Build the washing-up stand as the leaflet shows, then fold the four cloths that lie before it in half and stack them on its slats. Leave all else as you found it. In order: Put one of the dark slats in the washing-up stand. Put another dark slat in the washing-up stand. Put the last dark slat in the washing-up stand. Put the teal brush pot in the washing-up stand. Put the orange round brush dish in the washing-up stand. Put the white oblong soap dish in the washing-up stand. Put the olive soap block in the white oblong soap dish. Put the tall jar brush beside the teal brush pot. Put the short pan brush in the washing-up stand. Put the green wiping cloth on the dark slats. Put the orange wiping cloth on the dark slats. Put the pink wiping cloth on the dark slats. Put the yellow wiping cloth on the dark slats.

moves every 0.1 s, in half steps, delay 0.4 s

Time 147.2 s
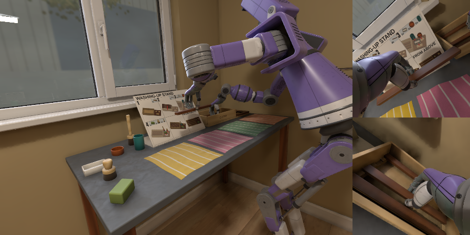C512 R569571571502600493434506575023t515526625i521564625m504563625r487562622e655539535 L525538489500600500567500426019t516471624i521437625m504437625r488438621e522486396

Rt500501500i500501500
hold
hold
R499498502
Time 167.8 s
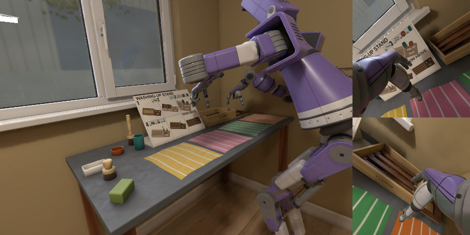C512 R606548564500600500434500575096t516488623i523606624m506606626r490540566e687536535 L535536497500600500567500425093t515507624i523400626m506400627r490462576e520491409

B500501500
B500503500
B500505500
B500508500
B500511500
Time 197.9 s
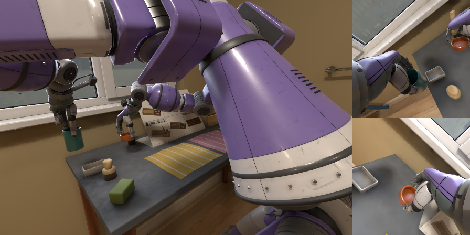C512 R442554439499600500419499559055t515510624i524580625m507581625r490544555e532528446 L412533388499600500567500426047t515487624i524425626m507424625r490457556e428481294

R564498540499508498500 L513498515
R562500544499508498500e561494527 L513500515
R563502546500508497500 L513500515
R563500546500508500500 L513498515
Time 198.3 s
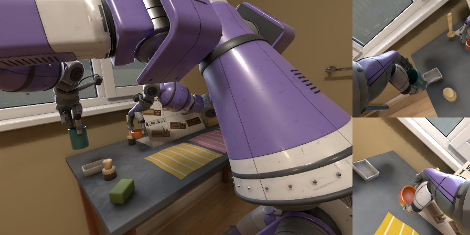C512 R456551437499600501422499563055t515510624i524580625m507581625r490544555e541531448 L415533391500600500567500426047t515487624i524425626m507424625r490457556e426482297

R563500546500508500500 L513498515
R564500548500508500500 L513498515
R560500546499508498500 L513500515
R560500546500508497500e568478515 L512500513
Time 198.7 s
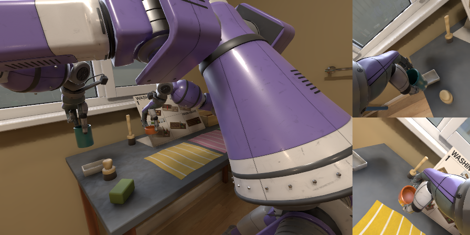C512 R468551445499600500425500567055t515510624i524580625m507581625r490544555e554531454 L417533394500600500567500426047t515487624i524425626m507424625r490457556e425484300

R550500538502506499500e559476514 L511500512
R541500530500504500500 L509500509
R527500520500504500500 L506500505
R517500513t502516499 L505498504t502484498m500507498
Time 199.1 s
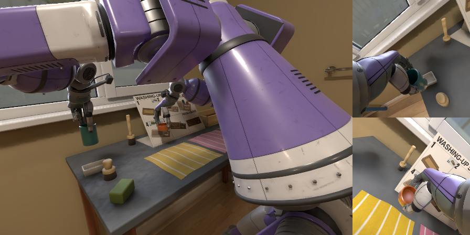C512 R484551456500600500430500572055t515510624i524580625m507581625r490544555e570529457 L420533398499600500567500426047t515487624i524425626m507424625r490457556e423485304

hold
R503500500
L500500500
R500500500
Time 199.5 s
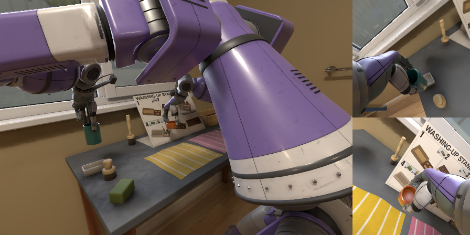C512 R493551463500600500433500574055t515510624i524580625m507581625r490544555e581525458 L422533400499600500567500426047t515487624i524425626m507424625r490457556e422486307

hold
B500499500
B500497500
B500494500
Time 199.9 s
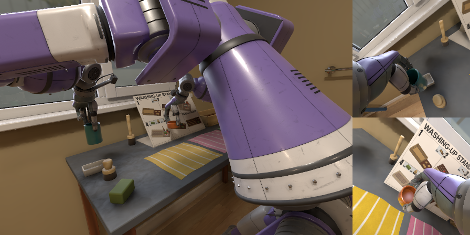C512 R494551463500600500433500574055t516510625i524580625m507580625r490544555e582524459 L423533400499600500567500426047t515487624i524425626m507425625r490457556e422486307

B500491500
B500488500
B500486500
B500484501
B500482501
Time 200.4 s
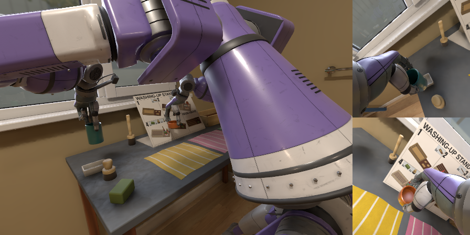C512 R495551464500600501433500574055t516510625i524580625m507580625r490544555e583524459 L424533401500600500567500426047t515487624i524425626m507425625r490457556e423486308

B500479500
B500477500
B500475501
B500473501
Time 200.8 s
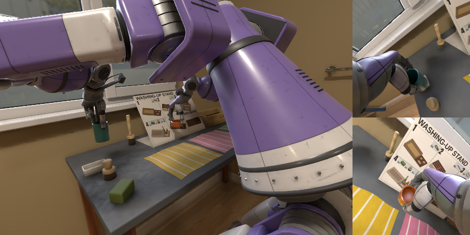C512 R499551469500600501433500574055t516510625i524580625m507580625r490544555e587524463 L429533405500600500567500426047t515487624i524425626m507425625r490457556e428486312

B500471500
B501470500
Rt500515498m500494499 B501468501
B500466501
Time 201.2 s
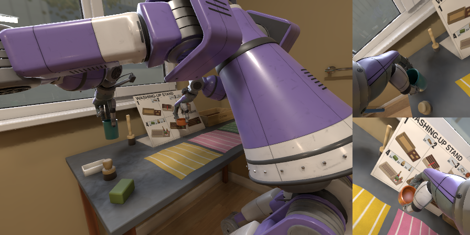C512 R507551476500600501433500574055t516510625i524580625m507580625r490544555e594524470 L436533412500600500567500426047t515487624i524425626m507425625r490457556e435486318

B500464501
B500464501
B500463501
B500462500
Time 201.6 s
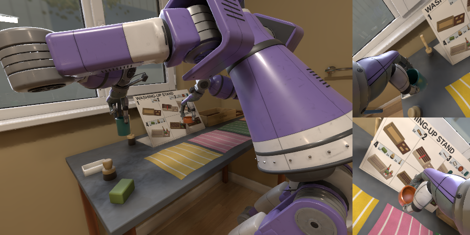C512 R516551485500600501433500574055t515510624i524580625m507581625r490544555e603524479 L445533421500600500567500426047t515487624i524425626m507425625r490457556e444486327

B500461500
B500460501
B500461501
B500460501
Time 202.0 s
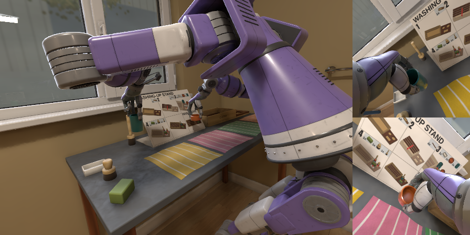C512 R528551495500600501432500574055t515510624i524580625m507581625r490544555e614524490 L457533431500600500567500426047t515487624i524425626m507425625r490457556e456486337

B501460501
B501460501
B500459501
B500459501
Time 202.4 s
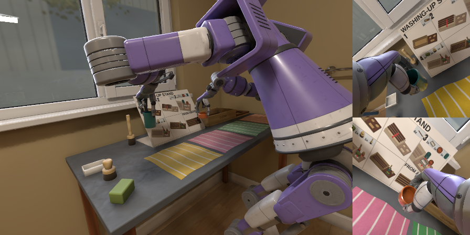C512 R540551507500600501432500574055t515510624i524580625m507581625r490544555e627524502 L470533443500600500567500426047t515487624i524425626m507425625r490457556e469486349

B500461500
B500463500
B500463501
B500464501
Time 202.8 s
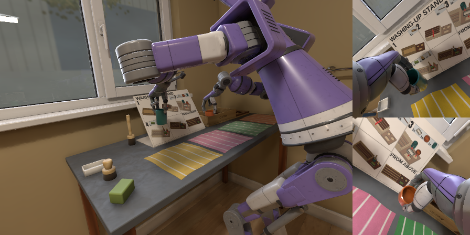C512 R553551519500600500432500573055t515510624i524580625m507581625r490544555e639524514 L482533455500600500568500426047t515487624i524425626m507425625r490457556e481486361

B500465501
B500466501
B500467501
B500469500
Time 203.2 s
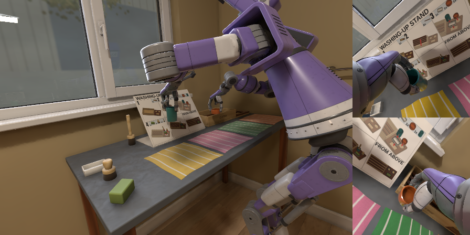C512 R564551530500600500432500573055t515510624i524580625m507581625r490544555e651524525 L494533466499600500568500427047t515487624i524425626m507425625r490457556e494486372

B501471500
B501473500
B500475501
B500476501
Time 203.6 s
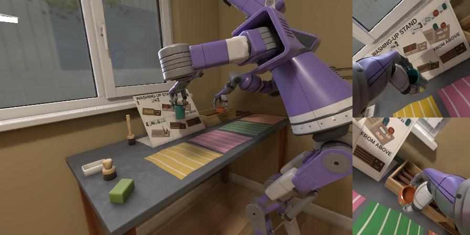C512 R575551540500600500432500573055t515510624i524580625m507581625r490544555e662524535 L505533476499600500568500427047t515487624i524425626m507425625r490457556e505486382

B500479500
B500481500
B500483500
B500486501
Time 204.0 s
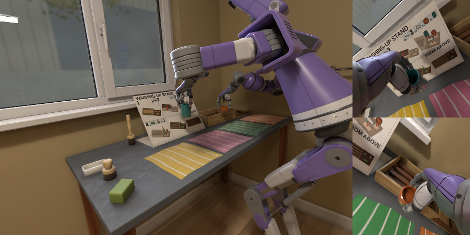C512 R583551548500600500432500573055t515510624i524580625m507581625r490544555e670524544 L513533483499600500568500427047t515487624i524425626m507425625r490457556e513486390

B500488500
B500491500
B500493500
hold
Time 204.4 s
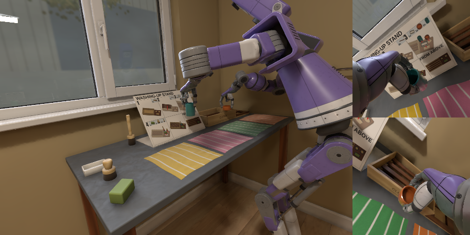C512 R589551554500600500432500573055t515510624i524580625m507581625r490544555e676524550 L519533489499600500568500427047t515487624i524425626m507425625r490457556e519486396

B500498500
hold
hold
hold
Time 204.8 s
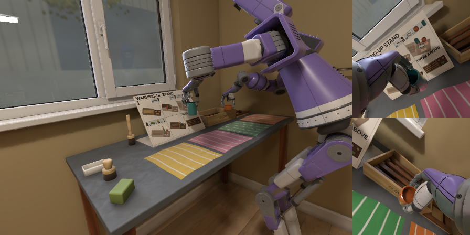C512 R591551556500600500432500573055t515510624i524580625m507581625r490544555e679524553 L522533491499600500568500427047t515487624i524425626m507425625r490457556e523486398

E492500
Rt502515499i499492499 E469500
E436500
E404500
E385500
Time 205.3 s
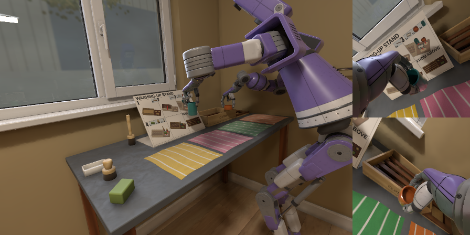C512 R591551556500600500432500573055t515510624i524580625m507581625r490544555e680524553 L522533492499600500568500427047t515487624i524425626m507425625r490457556e523486399

E385500
E403500
E435500
hold
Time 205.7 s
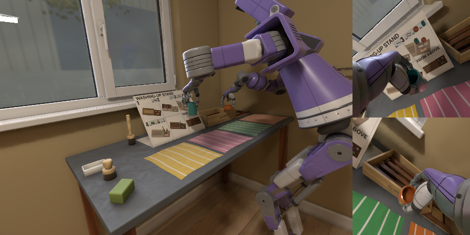C512 R591551556500600500432500573055t516510624i524580625m507581625r490544555e680524553 L522533492499600500568500427047t515487624i524425626m507425625r490457556e523486399

hold
hold
hold
Lt503484498m499507498
